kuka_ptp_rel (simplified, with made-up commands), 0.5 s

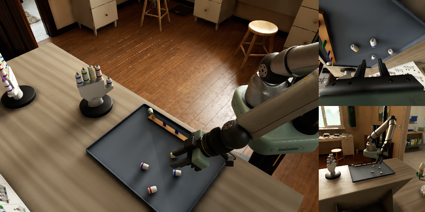R joints -100 43 -61 126 -10 12 78, 440 272 81, 65 -18 -74, 26 97 0, 34. Torso joints 528. Base. Camera 531 683 743, -6 -70 -71, -100 8 1

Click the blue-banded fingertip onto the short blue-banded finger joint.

PTP_REL {A1 -3.17, A2 2.27, A3 -1.28, A4 1.68, A5 -0.42, A6 -4.33, A7 0.38}
